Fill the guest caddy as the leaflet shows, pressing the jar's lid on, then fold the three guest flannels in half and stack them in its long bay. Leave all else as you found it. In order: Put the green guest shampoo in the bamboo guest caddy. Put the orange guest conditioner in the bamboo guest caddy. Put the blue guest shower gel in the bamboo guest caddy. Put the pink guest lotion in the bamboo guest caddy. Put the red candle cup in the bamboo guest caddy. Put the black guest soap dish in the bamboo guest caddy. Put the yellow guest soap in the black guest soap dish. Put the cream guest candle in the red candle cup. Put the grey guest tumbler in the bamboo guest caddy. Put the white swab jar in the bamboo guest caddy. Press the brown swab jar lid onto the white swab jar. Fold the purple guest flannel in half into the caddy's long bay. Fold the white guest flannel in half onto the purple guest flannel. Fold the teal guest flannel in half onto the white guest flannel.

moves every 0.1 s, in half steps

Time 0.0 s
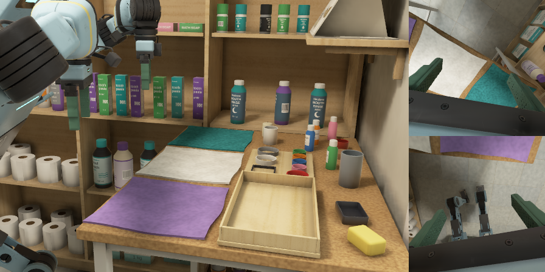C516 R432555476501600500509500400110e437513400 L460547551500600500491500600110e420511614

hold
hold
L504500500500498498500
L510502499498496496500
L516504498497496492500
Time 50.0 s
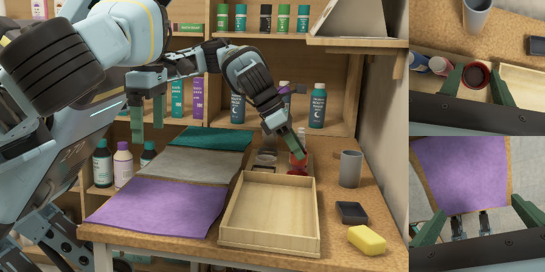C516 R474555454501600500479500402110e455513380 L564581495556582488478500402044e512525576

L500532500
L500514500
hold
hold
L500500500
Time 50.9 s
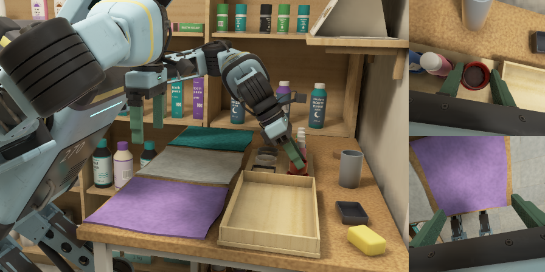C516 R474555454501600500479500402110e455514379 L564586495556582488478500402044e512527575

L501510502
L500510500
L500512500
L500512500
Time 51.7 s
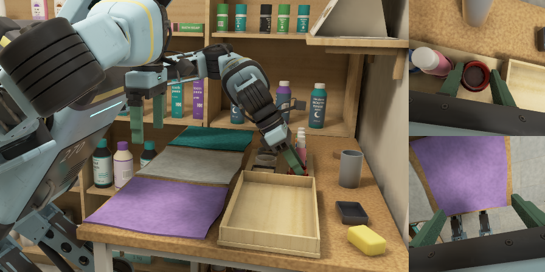C516 R474555454501600500479500402110e455514380 L564590495556582488478500402044e513529575

L500510500
L500512500
L500500500
hold
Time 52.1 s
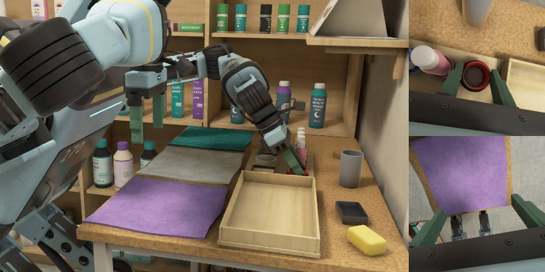C516 R473555454501600500479500402110e455514380 L564590495556582488478500402044e513530575

hold
hold
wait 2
L500500500500500500510
L500500500498500501506
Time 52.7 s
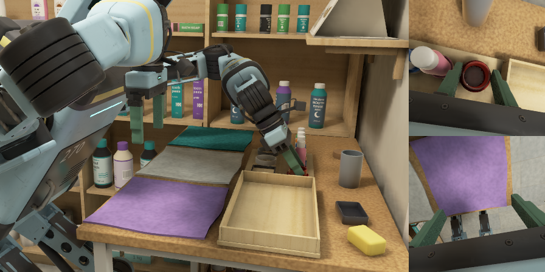C516 R474555454501600500479500402110e455514380 L564590495556582488478500402054e513530575

hold
hold
hold
hold
L490486502
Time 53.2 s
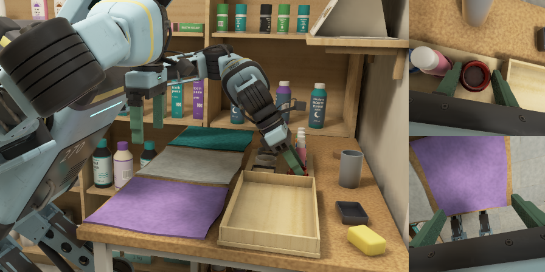C516 R474555454501600500479500402110e455514380 L564590495555582487478499402050e513530575

L478470505502500499500
L463448510
L453436517
L460436542501496502500
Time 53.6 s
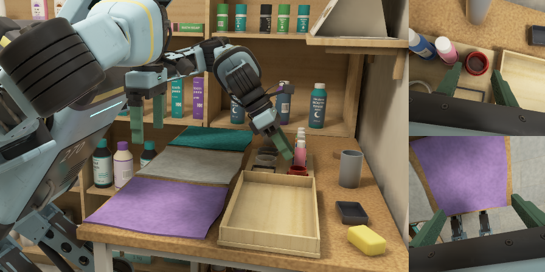C516 R474555454501600500479500402110e455514379 L556578498556582487478500402050e511524579

L474450569502492504503e473466558
L492470589501488506500
L506486600501486506500
L512494604501484506500
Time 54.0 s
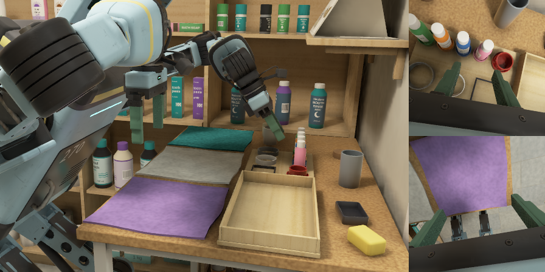C516 R474555454501600500479500402110e455514379 L554573518554584493487500401053e505521594

L513494606501484506503
L514494604501486508500e462506567
L514494604501486508500e462506561
L511496603501484506500e461512559
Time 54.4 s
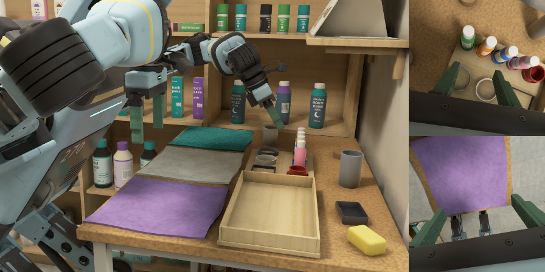C516 R474555454501600500479500402110e455514380 L557571540550587499498500400056e497523609

L509498603501484506500e461516555
L505500603501484506500
L501504605500484504500e457532555
L497506605500482504500e456538553
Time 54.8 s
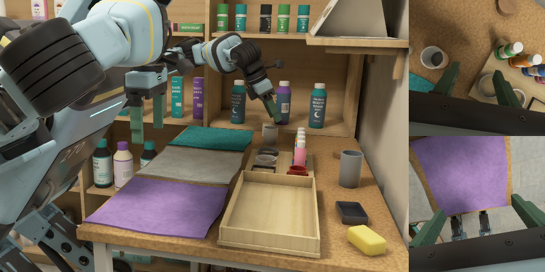C516 R474555454501600500479500402110e455514379 L557572563546589504510499401056e488528621

L493510606500482504500e453532547
L494508604499482503500
L492510604500482504500
L493508602500482504500
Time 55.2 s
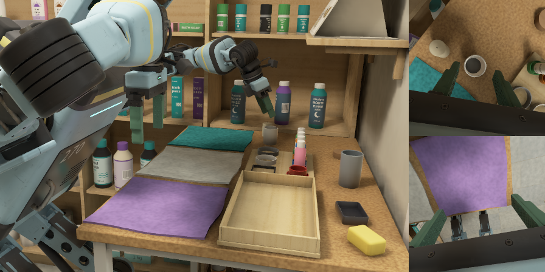C516 R473555454501600500479500402110e455514379 L556574585542590509523499403056e478535631

L495514601500482504500
L505532590501486502500
L517552576501488502500
L524560548
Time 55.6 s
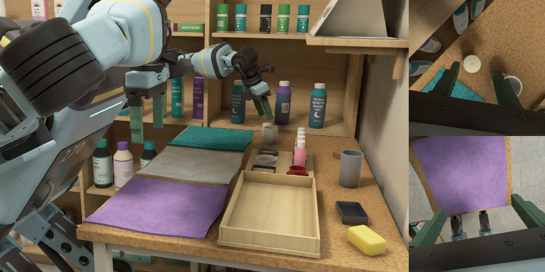C516 R473555454501600500479500402110e455514379 L557582603539591513533500406056e470540635

L526556523
L519542509
L513528505
L505514502e503496497
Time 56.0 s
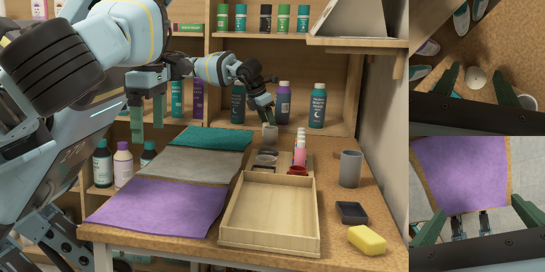C516 R474555454501600500479500402110e455514380 L561590605539591514533500406056e472541635

Le499494498
hold
hold
hold
R502500499
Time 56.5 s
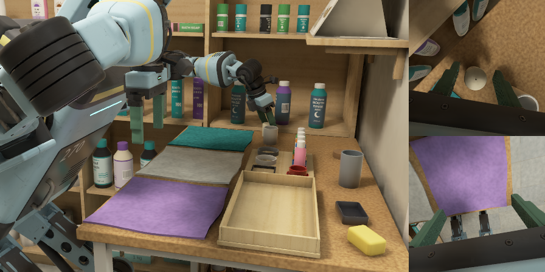C516 R474555454501600500479500402110e455513379 L561590605539591514533500406056e472541635

R504502500501502497500
R509504500502504495500
R516504502503506492500
R522504501504508489500
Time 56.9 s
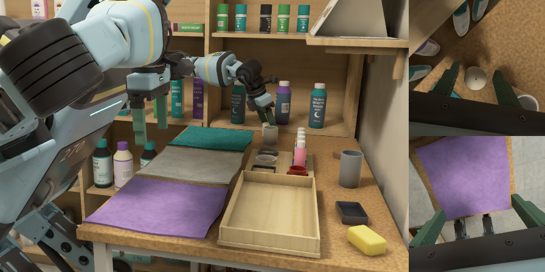C516 R476555454505600501476503403110e455514379 L561590605539591514533500406056e472541635

R529506500505508487500e488498492
R532508499508510483500e484500489
R539504498509512481500e484500488
R543504498510512478500e482496488
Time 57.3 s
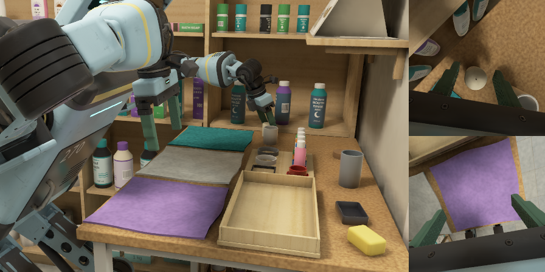C516 R484557454518598506469512406110e452514377 L561590605539591514533500406056e472541635

R549504498510512474500e484502488
R554500498511512471500e483502486
R556494499513510470500e481500487
R561490499514508467500e481502487
